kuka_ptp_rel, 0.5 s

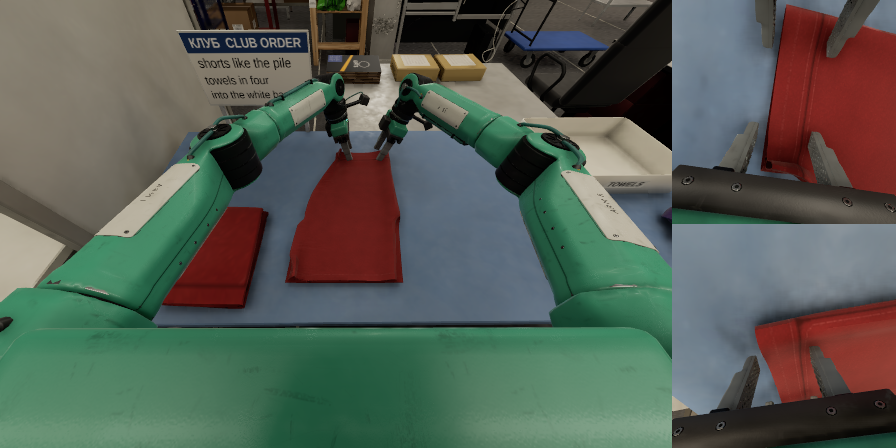R joints 81 21 -82 48 -79 82 -66, 777 -151 31, -7 35 -93, -100 -2 7, 56. L joints 82 -4 -82 28 96 -81 -60, 780 -46 31, -6 -32 -95, -100 2 6, 56. Torso joints 546. Base. Head 0 55. Camera 129 -1 526, 57 0 -82, 0 -100 0

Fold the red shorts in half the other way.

R: PTP_REL {A1 -0.28, A2 -0.08, A3 -0.02, A4 -0.29, A5 -0.06, A6 -0.22, A7 -0.29}
L: PTP_REL {A1 -0.26, A2 -0.74, A3 0.08, A4 -1.33, A5 -0.09, A6 0.05, A7 -0.63}
